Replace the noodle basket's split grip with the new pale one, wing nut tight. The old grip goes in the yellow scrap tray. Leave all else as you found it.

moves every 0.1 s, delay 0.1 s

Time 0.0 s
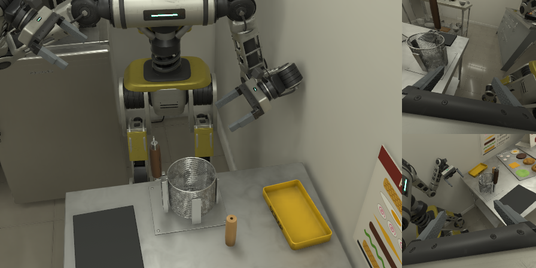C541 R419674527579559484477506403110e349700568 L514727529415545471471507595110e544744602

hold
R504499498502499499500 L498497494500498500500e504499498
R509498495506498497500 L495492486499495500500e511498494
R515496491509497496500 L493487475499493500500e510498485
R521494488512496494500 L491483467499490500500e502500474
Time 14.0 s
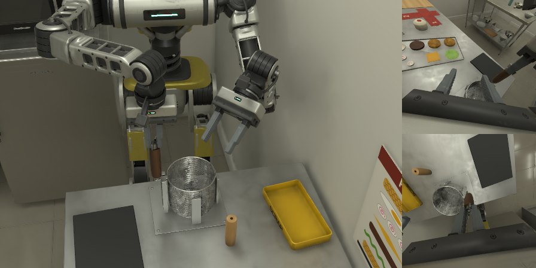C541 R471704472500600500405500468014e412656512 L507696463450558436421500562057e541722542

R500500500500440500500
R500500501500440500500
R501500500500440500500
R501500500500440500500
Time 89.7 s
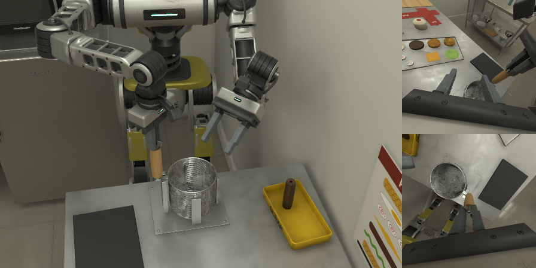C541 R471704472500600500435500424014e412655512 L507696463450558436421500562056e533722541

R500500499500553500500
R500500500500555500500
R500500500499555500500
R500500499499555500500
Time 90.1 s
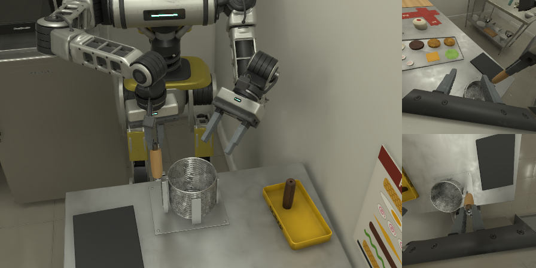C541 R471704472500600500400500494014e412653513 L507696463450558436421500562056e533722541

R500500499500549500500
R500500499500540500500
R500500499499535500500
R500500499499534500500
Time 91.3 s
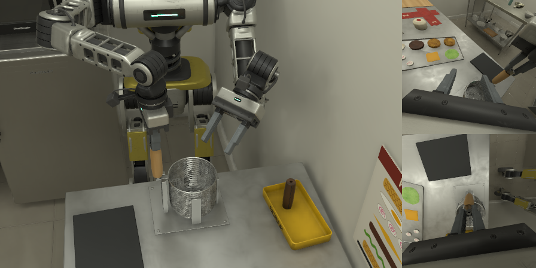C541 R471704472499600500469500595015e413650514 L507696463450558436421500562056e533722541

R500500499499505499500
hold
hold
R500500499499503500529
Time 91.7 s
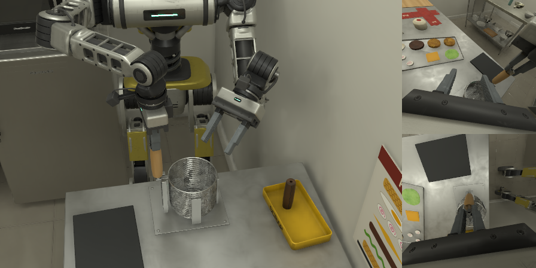C541 R471704472499600500471500596015e413650514 L507696463450558436421500562056e533722541

hold
hold
R500500500500501499500
R500499500
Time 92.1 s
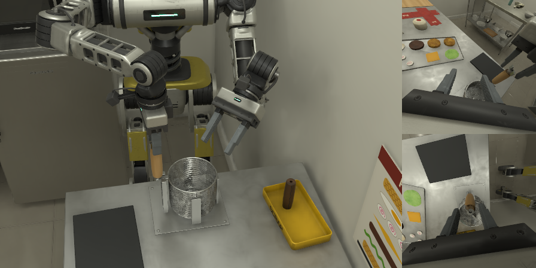C541 R471704472500600499473500596044e412650514 L507696463450558436421500562056e533722541

R500492500
R500481500
R499476504497499499500
R497476508493498497500
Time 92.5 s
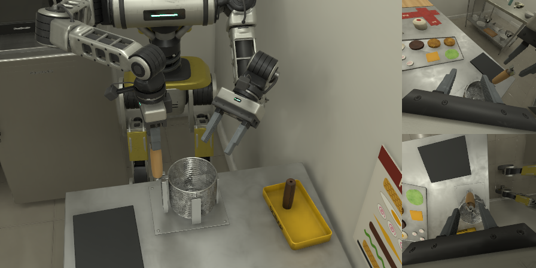C541 R471697472501600498472502596044e412647515 L507696463449558436421500562056e533722541

R493483512488497495500e469483510
R492490515485495494500e461485513
R491493517484495493500
R492494517484495493500
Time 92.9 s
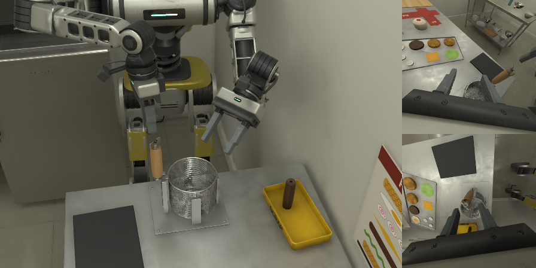C541 R468692478510597477468525591044e396641520 L507696463449558436422500562056e533722541

R492494517484495494500
R492494517484495494500
R491493518484495494500
R491493518483495494500
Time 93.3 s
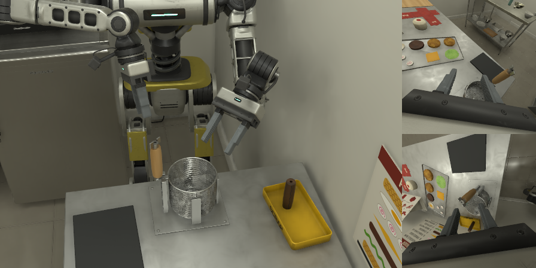C541 R464689486522587456465549580044e382640527 L507696463449558436422500562056e533722541

R492493517484495495500
R492493516485496496500
R494495512488497497500
R496497508492498497500
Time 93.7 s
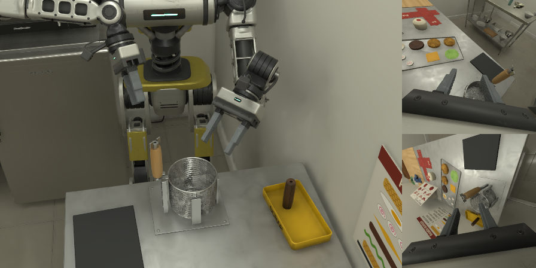C541 R461686492531573439465568564044e372641533 L507696463449558436422500562056e533722541

R498498504
R499500502499500500500
hold
hold
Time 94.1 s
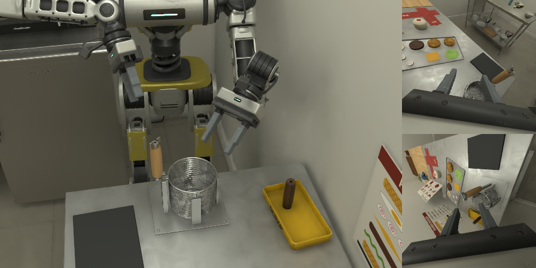C541 R460686494532570437466571561044e371642533 L507696463449558436421500562056e533722541

R500500500
hold
hold
hold
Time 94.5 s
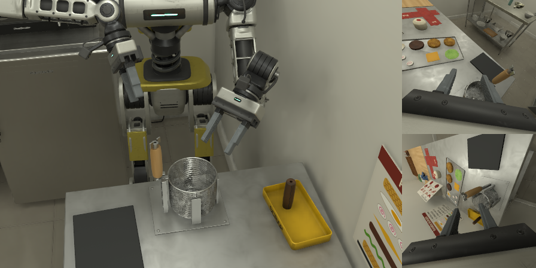C541 R460686494532571437466571562044e371642533 L507696463450558436421500562056e533722541

hold
hold
hold
hold
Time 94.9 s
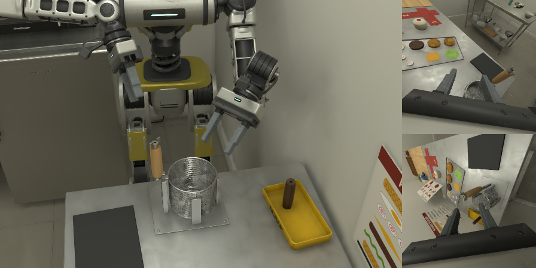C541 R460686494532571437466571562044e371642533 L507696463450558436421500562056e533722541

done
